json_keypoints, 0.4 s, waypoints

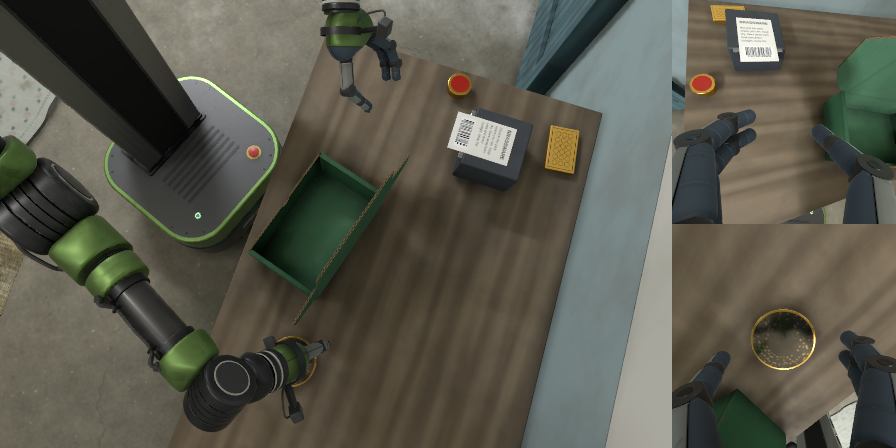R 680 -223 51, 4 -3 -100, -43 -90 1, 121, tips 0 -70 145, 12 69 147, -12 69 147. L 506 243 150, 64 -5 -77, 8 -99 14, 61, tips 0 40 145, 12 -39 147, -12 -38 147. Base. Camera 710 -117 929, -14 15 -98, 78 63 -1
{"right": {"points": [676.0, -220.1, 171.0, 710.6, -159.7, 50.4, 649.9, -287.3, 51.8], "thumb": [0.0, -69.5, 145.3], "index": [11.5, 68.8, 147.1], "middle": [-11.5, 69.0, 146.9]}, "left": {"points": [429.1, 249.1, 241.4, 509.3, 202.6, 155.2, 502.7, 282.4, 143.9], "thumb": [0.0, 39.6, 145.4], "index": [11.5, -38.8, 146.8], "middle": [-11.5, -38.2, 146.6]}, "base": [0.0, 0.0, 0.000]}

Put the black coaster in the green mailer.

{"right": {"points": [675.4, -218.9, 136.3, 708.0, -165.8, 15.7, 653.1, -280.4, 17.3], "thumb": [0.0, -61.6, 145.4], "index": [11.5, 61.0, 146.6], "middle": [-11.5, 60.2, 146.4]}, "left": {"points": [430.0, 249.0, 241.0, 510.2, 202.1, 154.7, 503.5, 282.7, 143.4], "thumb": [0.0, 39.8, 145.4], "index": [11.5, -38.8, 146.7], "middle": [-11.5, -38.3, 146.5]}, "base": [0.1, -0.2, 0.000]}
